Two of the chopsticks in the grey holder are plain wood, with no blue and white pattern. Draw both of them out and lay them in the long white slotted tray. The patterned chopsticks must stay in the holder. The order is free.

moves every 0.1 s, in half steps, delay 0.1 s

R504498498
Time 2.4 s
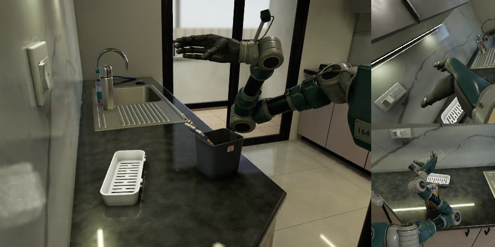C520 R506516442418514445443476578096t515488623i521606624m504606625r487607622l472604602e558583497

Rm500498500
Ri498500500m500481499r500489501l500498501
Ri496500500m500456485r500458494l502476507
Ri495500500m502444462r502436467l506446496
Rm502457456r503447447l507438468
Ri498500500m502481467r502475452l504460454
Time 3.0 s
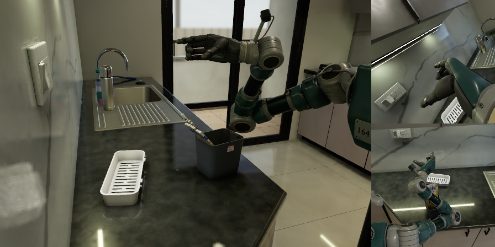C520 R506516442418514445443476578077t515488623i517605624m505554601r488552605l476565606e558583497

Rm501495486
Rm500498493l501500485
Ri499499500m500500495r500500498l501500494
R500502503499494494500t500506501i499494501l501500496
R495504512498482483500t500511501i500489501
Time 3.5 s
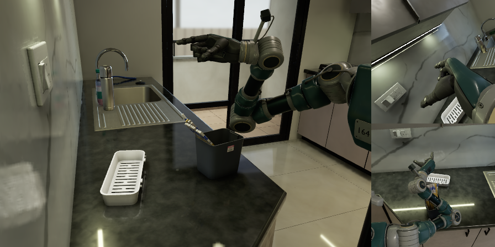C520 R506516442418514445443476578071t515488623i515605624m506543576r490540567l479539563e558583497

R495506519498474477500t500512501i500486501
R493506521498474475500t500513500i500487500
R493506521498474475500t500513500i500487500
R493504518498472475500t500513500i500488500
R493506518498472475500t500514500i500487500e507490516
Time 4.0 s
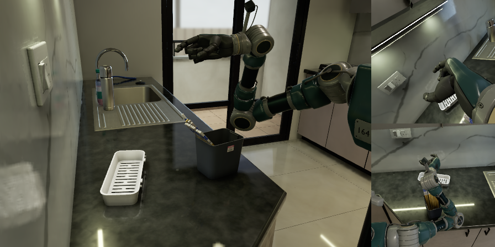C520 R504519447437528427423492564042t515507624i515584625m506544574r490540567l479539560e560582501

R493506521498474475500t500512500i500488500
R493508521498474475500t500510500i500488500
R493510518496472473500t500508500i500495500
R492516519496472473500t500508500i500495500
R491524521498474475500t500502499i500495499r500500499
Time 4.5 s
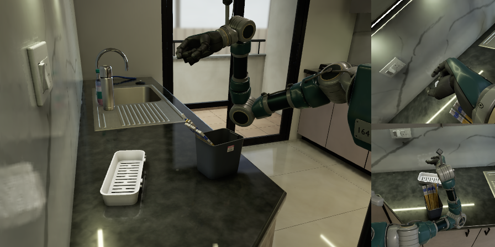C520 R502522452465537414410514542019t515523624i515569625m506544574r490540567l479539560e561579504

R491536521498474477500t501511497i502484496m500500498r500500497l500500498e516500518
R491546521496474476500t500499500i500499500m500500501r500501500l501500500e527500530
R494538516497480482500t500508499i500495499m500500499r500501499l500500499e522502521
R499516507499490492500t499496502i498508502m500500501r500500501l500500501
Rt500502500i500499500
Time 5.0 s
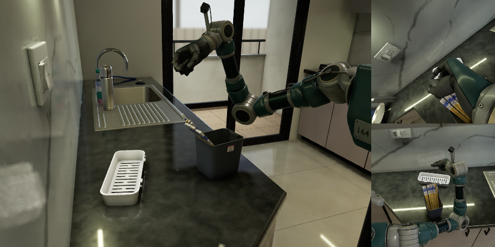C520 R500532457491538408408532522008t515530623i516561624m506544573r490540565l479539559e564578508

R504498495t500497501i500505501m500500501r500500501
hold
Ri499504501
hold
R504498498
hold
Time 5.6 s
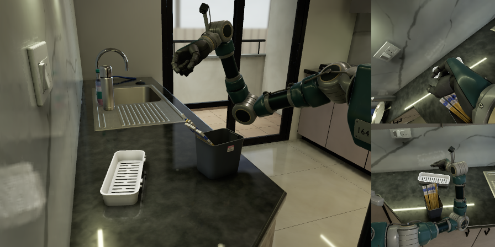C520 R500532457491539408408532522012t515528624i515567626m506544574r490540566l478539560e564578508

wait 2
R504498495
R504498493501498498500
R503496487503496500500
R504496480504492501500e496490505
R505496473506488502500e498484509
R507496467507486501500e495480506
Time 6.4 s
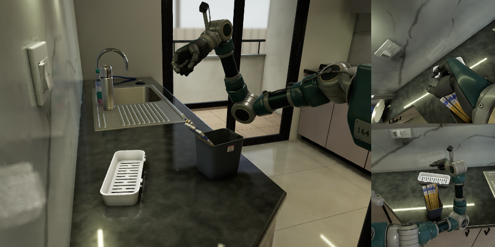C520 R500531455493540409408532521012t515528624i515567626m506544574r490540566l478539560e563577509

R506496461507484501500e492478504
R507498457510480500500e491474505
R509500455510478500500e492468509
R509504455511478499500e493464512
R511508455513478497500e494462513
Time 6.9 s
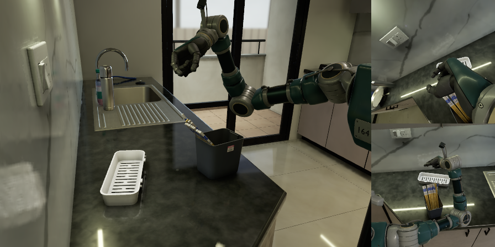C520 R502531444508548412405530507012t515528624i515567626m506544574r490540566l478539560e561570510

R510510459513478497500e495462512
R512512463511478496500e500458516
R510516469511480493500e503456518
R509520476509482492500e506458518
R508524484508484491500e511454522
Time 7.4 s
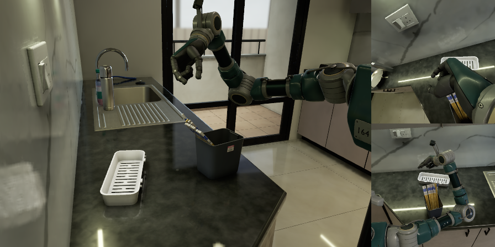C520 R505535434527556422406533491012t515528624i515567626m506544574r490540566l478539560e560559513

R505526491508486491500e513458521
R503528503506488489500e516460521
R501530508503492487500e517462520
R499530517501496486500e524462525
R498530524499498486500e526468524
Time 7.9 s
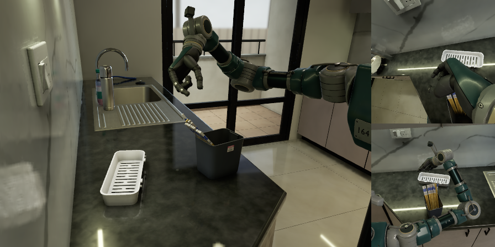C520 R506542433542558430411543482012t515528624i515567626m506544574r490540566l478539560e563548518

R497530532497502487500
R496532533496504486500
R494532539495506488500
R494530542492508488500
R494528545490510490500
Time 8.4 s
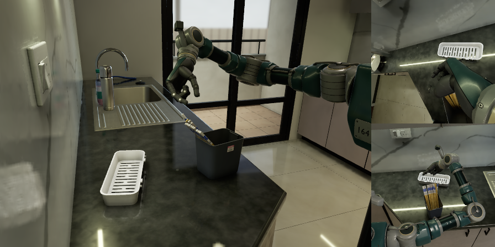C520 R505550440547551428417552482012t515528624i515567626m506544574r490540566l478539560e569544523

R496528543490510490500
R496528543490510490500
R494526542489512491500
R497524539491512492500
R499522536491510495500
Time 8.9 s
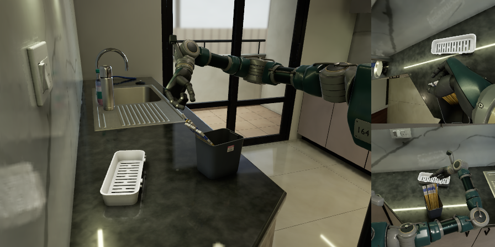C520 R502557452545540420421559485012t515528624i515567626m506544574r490540566l478539560e576544528

R500520531493510496500
R498518527494510495500
R499514523494508495500
R502512517494506498500
R503508513
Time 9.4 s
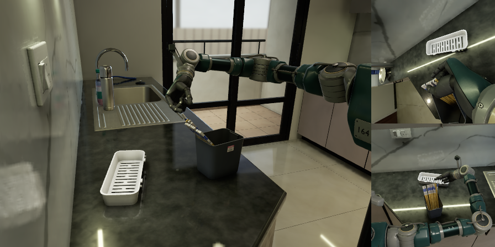C520 R500563461538530413423562488012t515528624i515567626m506544574r490540566l478539560e582543531

R503504505498502499500
Re499496502
Re499496502
hold
hold
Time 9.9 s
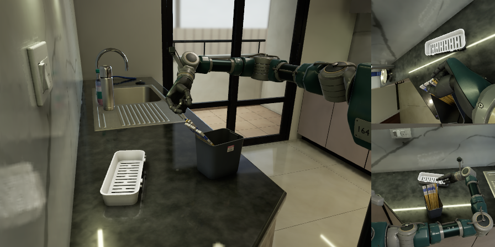C520 R500564463537529412423563488012t515528624i515567626m506544574r490540566l478539560e583542532

Re499500502
Re499500502
hold
hold
R504512493
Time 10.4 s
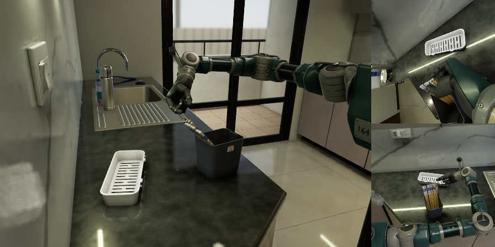C520 R500565463537529412423563488012t515528624i515567626m506544574r490540566l478539560e583542532

R504528485502500501500
R506536484
R507536485
R511530493502500501500
R516524500
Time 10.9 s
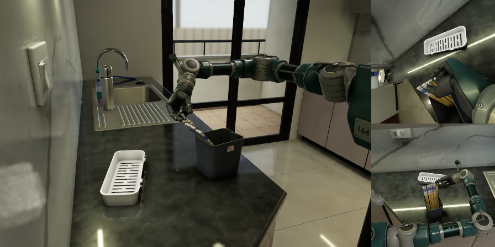C520 R501571461537529412423562488012t515528624i515567626m506544574r490540566l478539560e583542532

R519520505
R519520505
hold
R506502499
hold
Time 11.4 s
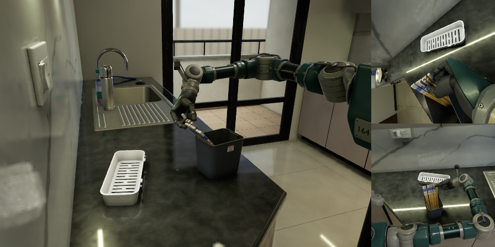C520 R504577462537530412423562489012t515528624i515567626m506544574r490540566l478539560e586541533

Rt500506500i501494500
hold
Ri501494500
Rt500504500i500494500
Rt500504500i500494500
Ri500494500
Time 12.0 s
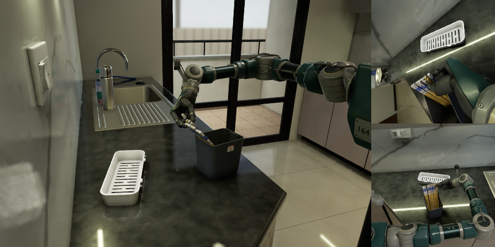C520 R504577462537530412423562489003t515534624i516560626m506544574r490540566l478539560e586541533

Rt500504500i501493500
Ri501497500
Rt500504499i501494498m500500499r500500499l501500499
Rt500507497i501494497m500500497r500500497l501500497
R500494497
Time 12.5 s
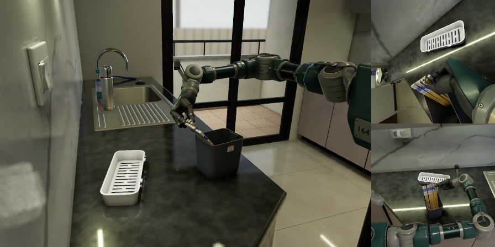C520 R504577462537530412423562489000t515536625i517554626m506544574r490540566l478539560e586541533

R492486494i500497498m500500497r500500497
R485474490m500500497r500500497l500500498
R479462488
R483464489t501508498i500498499m500500497r500501497l500501498
hold
